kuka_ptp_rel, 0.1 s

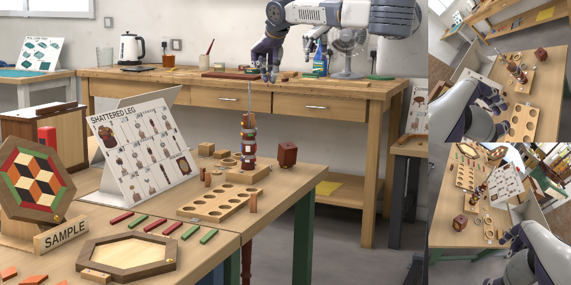R joints 43 98 -42 125 111 -54 -27, 400 -331 370, 0 0 -100, 62 78 0, 43, tips 15 7 124, 15 87 126, 6 44 74, -10 40 66, -22 39 59. L joints 66 96 -63 125 -71 57 154, 400 330 370, 0 0 -100, -62 78 -1, 15, tips 15 -32 124, 24 -62 126, 6 -62 126, -10 -40 66, -21 -39 59. Torso joints 818. Base. Camera -46 2002 587, 34 -91 -23, -94 -35 0

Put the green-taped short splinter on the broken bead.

R: PTP_REL {A1 -0.01, A2 0.02, A3 -0.04, A4 -0.06, A5 0.06, A6 0.02, A7 -0.10}
L: PTP_REL {A1 0.01, A2 -0.06, A3 0.03, A4 0.03, A5 -0.07, A6 0.03, A7 0.10}
L: GRIP(15.7)
SET_base({forward -0.1, left -0.1, turn_left 2.65})
